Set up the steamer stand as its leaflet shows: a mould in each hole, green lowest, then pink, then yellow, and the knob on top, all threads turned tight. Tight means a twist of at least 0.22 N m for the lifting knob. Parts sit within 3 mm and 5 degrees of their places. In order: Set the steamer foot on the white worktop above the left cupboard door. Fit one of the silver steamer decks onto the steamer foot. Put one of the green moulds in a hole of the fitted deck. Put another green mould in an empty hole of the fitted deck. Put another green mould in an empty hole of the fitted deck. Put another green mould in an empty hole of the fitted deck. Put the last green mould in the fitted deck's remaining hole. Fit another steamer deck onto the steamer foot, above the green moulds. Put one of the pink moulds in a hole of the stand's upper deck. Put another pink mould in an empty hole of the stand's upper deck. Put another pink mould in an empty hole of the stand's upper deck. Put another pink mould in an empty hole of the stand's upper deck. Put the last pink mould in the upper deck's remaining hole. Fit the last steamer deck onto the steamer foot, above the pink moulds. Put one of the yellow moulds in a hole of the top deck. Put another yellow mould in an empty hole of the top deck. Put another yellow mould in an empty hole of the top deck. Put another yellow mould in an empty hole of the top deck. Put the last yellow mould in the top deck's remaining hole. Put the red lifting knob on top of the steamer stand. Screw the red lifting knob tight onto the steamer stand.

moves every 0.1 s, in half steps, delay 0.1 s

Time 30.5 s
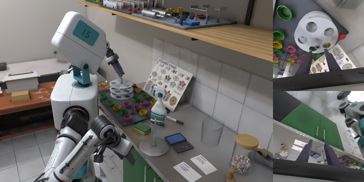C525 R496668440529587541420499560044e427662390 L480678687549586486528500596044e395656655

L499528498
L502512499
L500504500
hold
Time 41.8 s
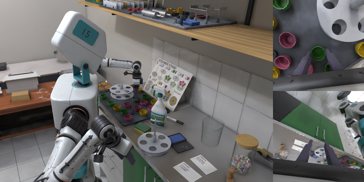C525 R496668440530587541420499560044e427662390 L508712658500600500506500600052e433640662

hold
L500500500500500500494
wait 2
L502468495
L505432484500504500500
L510416460500510500500
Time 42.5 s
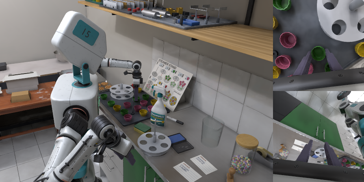C525 R496668441529587541420499560044e427662390 L508709657500600500506500600050e433640662

L517418439500516500500
L517422427500518500500
L516424421499514498500e535466490
L513434411
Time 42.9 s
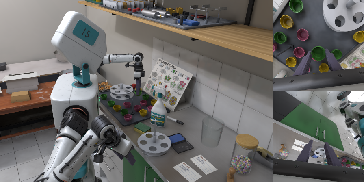C525 R496668440529587541420499560044e427662390 L511691645501600500517499599050e438636661

L511448403498500496500
L507466396497490495500
L504478391497482495500
L502488390497478495500e541470480
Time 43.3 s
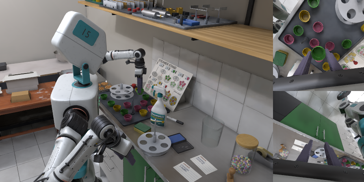C525 R496668440529587541420499560044e427662390 L513680624504600500516499599050e445629658

L501494388497474495500e544466476
L501496388497472495500e552466470
L501496388499472494500e557464462
L501498388499472494500e561462453
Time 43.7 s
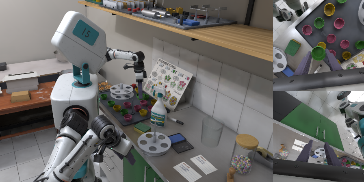C525 R496668440529587541420499560044e427662390 L513678600508600501497499600050e456622652

L505500388499476494500e564460442
L516504391498482496500
L527512394498490501500
L541520400497500504500
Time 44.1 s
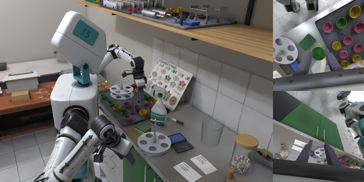C525 R496668440529587540420499560044e427662390 L515678576512599504479499598050e471613639

L554528407496510505500
L564534413496518505500e562514421
L570536419497522506500e557520417
L571536421498524508500
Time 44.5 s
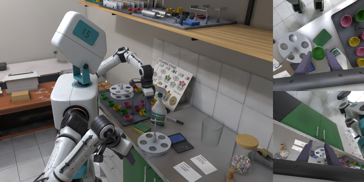C525 R496668440530587540420499560044e427662390 L525683555507600502485499599050e487614621

L570538423498524508500
L560532435498522505500
L547524452499518503500
L528514476
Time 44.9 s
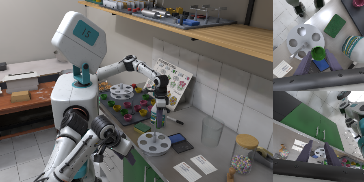C525 R496668440530587540420499560044e427662390 L539691538500600500502500600050e498621600

hold
L504500503
hold
hold
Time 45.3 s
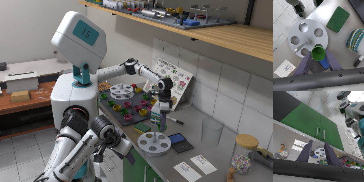C525 R496668441530587541420499560044e427662390 L542693535500600500506500600050e499623596

hold
L503500501
L504500503
L501500502
hold
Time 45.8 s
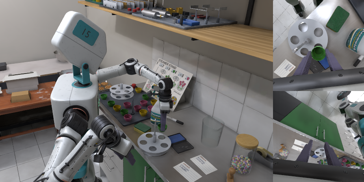C525 R496668440529587541420499560044e427662390 L543693535500600500506500600050e499623596

hold
hold
L502524499
L502548499e504518500
L499558498e506522499
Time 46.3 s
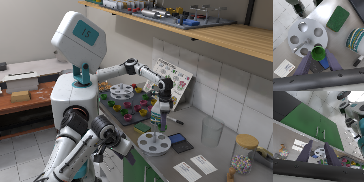C525 R496668440530586541420499560044e427662390 L543694535500600500506500600050e499624596

L499554498e504520500
L499544498e504522500
L500534500500500500515e503518501
L500518500
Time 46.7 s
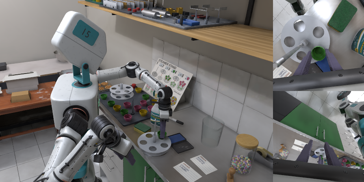C525 R496668440529587541420499560044e427662390 L543706535500600500506500600050e500629595

L500506500
hold
hold
hold
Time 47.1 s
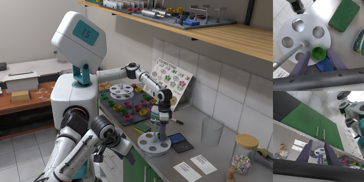C525 R496668440529587541420499560044e427662390 L543708535500600500506500600065e501630595

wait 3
L505470504
L512440514500502500500
L532434537500504500500
L553444560500506500500
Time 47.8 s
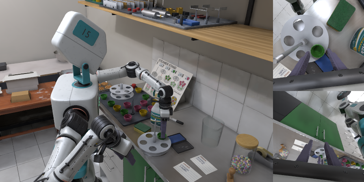C525 R496668440529587541420499560044e427662390 L544702536500600500507500600065e500628596

L561450571500506500500
L561452571500506500500
L561452571500506500500e496486493
L558454573502506499500
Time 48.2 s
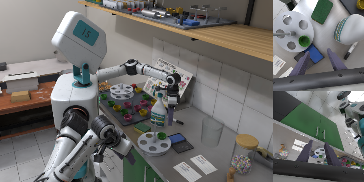C525 R496668441530587541420499560044e427662390 L557690550500600500511501599065e499625598

L549458582502502499500
L538466591502498499500
L524474599503492501500
L508482603501488502500
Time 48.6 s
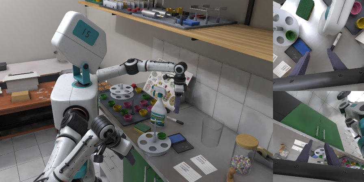C525 R496668440530587541420499560044e427662390 L568681568499600500513500599065e499624597

L495490605501486502500
L487494605501484502500e483494561
L479498605502484504500e478490560
L477502604502486504500
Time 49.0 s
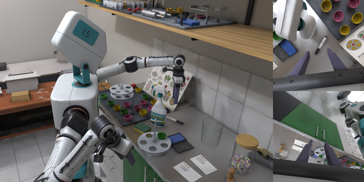C525 R496668441529586541420499560044e427662390 L567678591498600500502500600065e496623607

L470508600501488502500
L464514597498492501500
L458520595
L452526592500502500500
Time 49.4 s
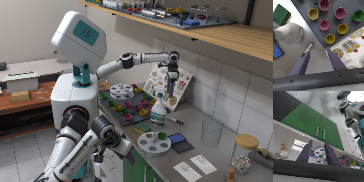C525 R496668440529586541420499560044e427662390 L561680614496600499493500600065e490623623

L446530586502504499500e441506575
L445532582502506499500
L445534582500506500500
L445536582499506498500
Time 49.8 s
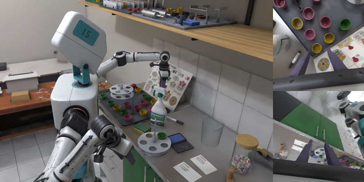C525 R496668440529586541420499560044e427662390 L550686633497600500496500600065e477626639

L445536582501508497500
L443534583502508499500
L443534583500506500500e442516536
L445534580499506498500e442514531
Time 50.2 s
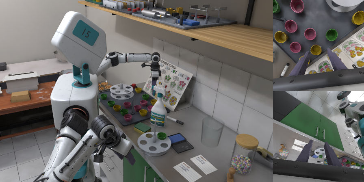C525 R496668440530586541420499560044e427662390 L537694652499600500502500600065e463631651

L452528567499506498500
L464520551500504500500
L481510528
hold
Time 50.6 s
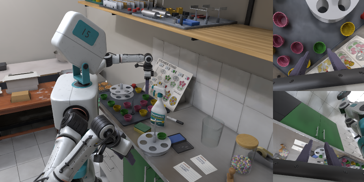C525 R496668441530586541420499560044e427662390 L527700667500600499506501600065e453634657

hold
hold
L500502500
hold
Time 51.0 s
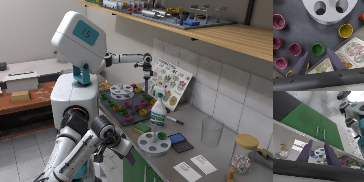C525 R496668440529587541420499560044e427662390 L526701668500600500506500600065e452634657

L499512498
L500534496
L498550496
L499548498
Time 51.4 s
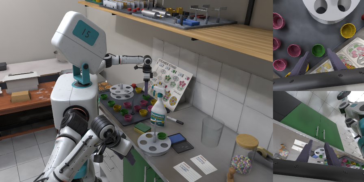C525 R496668440529587541420499560044e427662390 L526706667499600500506500600065e452636657

L500534500502500499481
L500518500
hold
L500502500
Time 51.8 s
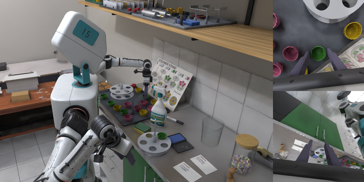C525 R496668440529587541420499560044e427662390 L526712667500600501506499600065e452638657

hold
hold
hold
hold
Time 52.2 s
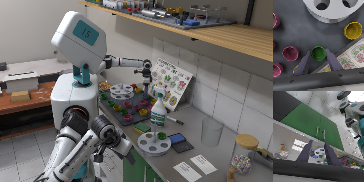C525 R496668440529587541420499560044e427662390 L526712667500600501506499600052e452638657

hold
L500500500499500498493
hold
hold
hold
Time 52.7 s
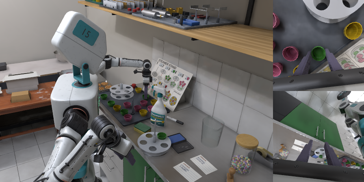C525 R496668440529587541420499560044e427662390 L526712667500600500506500600050e451638657

hold
L499500498
hold
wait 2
L503470494
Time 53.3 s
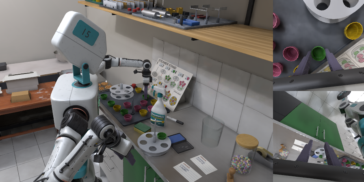C525 R496668440529587541420499560044e427662390 L526712667500600500506500600050e451638658

L512442484
L530438459e529472486
L547450436499496503500e546468475
L555456425
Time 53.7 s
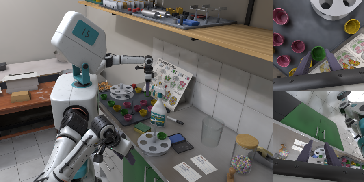C525 R496668441530587541420499560044e427662390 L530701660501600500505500600050e454635656

L556458422500496500500
L557456421499496498500
L557458421499496498500
L557460421500496500500
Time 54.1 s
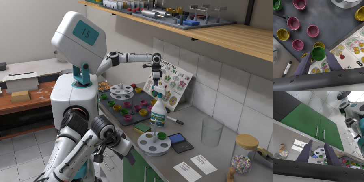C525 R496668440530587541420499560044e427662390 L543692643500600500502500600050e466630649

L555462420500496500500
L550464416e554476444
L548468412e549476439
L543470408
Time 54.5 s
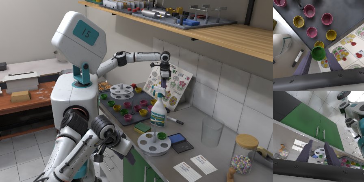C525 R496668441530587540420499560044e427662390 L555683625500600500500500600050e479625637

L540476406500502500500
L536480403500504500500
L532482403500506500500
L526486402500508500500
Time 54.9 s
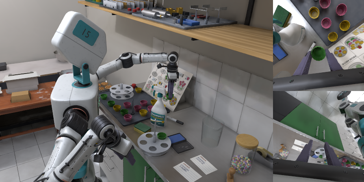C525 R496668440529587540420499560044e427662390 L563678604500600500502500600050e490622622

L518492399500510500500e529490427
L507500396500514500500e523490437
L497504397500520500500
L482514400498524501500
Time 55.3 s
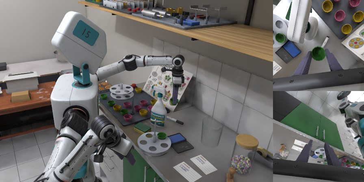C525 R496668440529587541420499560044e427662390 L566677581499600501511500599050e496621606

L474520402498526501500
L470524403499528498500
L467524402499528498500e505500477
L465524403498528501500e507500467
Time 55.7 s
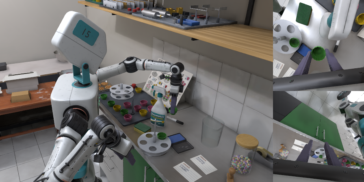C525 R496668440529587541420499560044e427662390 L560682559500600501531499595050e498622601

L466524404498528501500
L466526404498530501500
L466526404499530498500
L465524403499528498500
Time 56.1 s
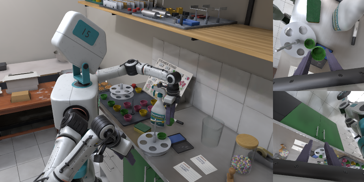C525 R496668440529587541420499560044e427662390 L553687538499600500552500586050e500623592

L467524406500528500500e503510439
L473520421498524501500e500504445
L479514441497518499500
L489508467
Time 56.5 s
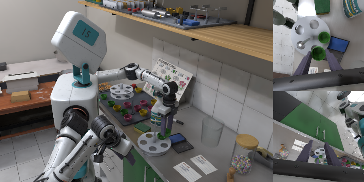C525 R496668440529587541420499560044e427662390 L546692519500600500567500574050e500625580

L496502488500502500500
hold
hold
L500524500
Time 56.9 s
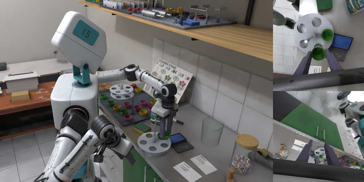C525 R496668440529587541420499560044e427662390 L545693517500600500569500572050e500626577

L500550500
L500558500
L502552499
L500544500
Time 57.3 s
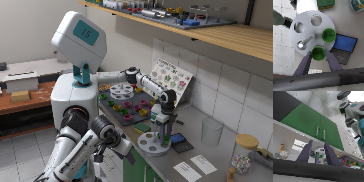C525 R496668440529587541420499560044e427662390 L545702516500600500569500572050e501630577

L500534500500500500515
L500518500
hold
hold
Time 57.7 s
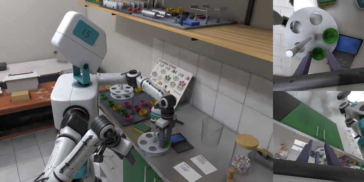C525 R496668440529587541420499560044e427662390 L545708516500600500569500573050e502635577

L500500500
hold
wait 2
L496468502
L489434508e493456517
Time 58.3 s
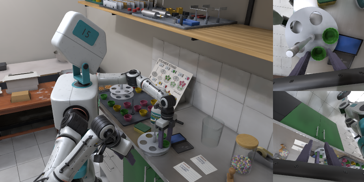C525 R496668440529587541420499560044e427662390 L545708517499600500569500573065e502635577

L465428528499500498500
L441438546499500498500
L428452560497500499500
L423466567497500499500
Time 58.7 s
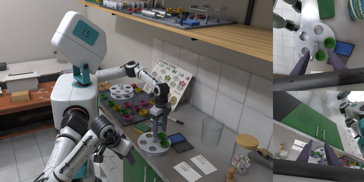C525 R496668440529586541420499560044e427662390 L536693524502600499569500572065e500625588

L424476573e470474600
L425482579498500501500e464478597
L428490585498500501500
L434498588500500500500
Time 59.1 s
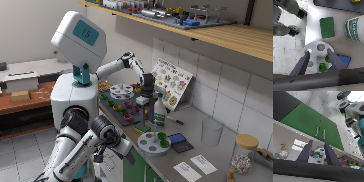C525 R496668440529586541420499560044e427662390 L519688540503600497569500573065e494619611

L438504591500500500500
L441510593
L444512594498500501500e427516592
L445514596e418520588
